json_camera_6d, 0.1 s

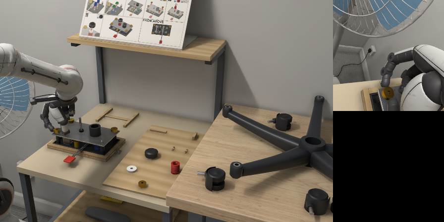R -402 79 1496, -2 88 47, -47 -42 77, 2, tips 10 48 154, 40 80 156, 9 63 99, -14 58 89, -31 57 80. Base. Camera 785, 1 -90 -44
{"arm": {"position": [-0.402, 0.079, 1.496], "rotation": [-0.881, 0.203, -0.428, -0.473, -0.422, 0.773], "gripper": 0.002, "thumb": [0.010, 0.048, 0.154], "index": [0.040, 0.080, 0.156], "middle": [0.009, 0.063, 0.099], "ring": [-0.014, 0.058, 0.089], "little": [-0.031, 0.057, 0.080]}, "base": [0.000, 0.000, 0.000]}

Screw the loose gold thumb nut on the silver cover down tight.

{"arm": {"position": [-0.402, 0.079, 1.496], "rotation": [-0.881, 0.203, -0.428, -0.473, -0.422, 0.773], "gripper": 0.000, "thumb": [0.015, 0.052, 0.153], "index": [0.035, 0.074, 0.154], "middle": [0.009, 0.063, 0.099], "ring": [-0.014, 0.058, 0.089], "little": [-0.030, 0.057, 0.080]}, "base": [0.000, 0.000, 0.000]}
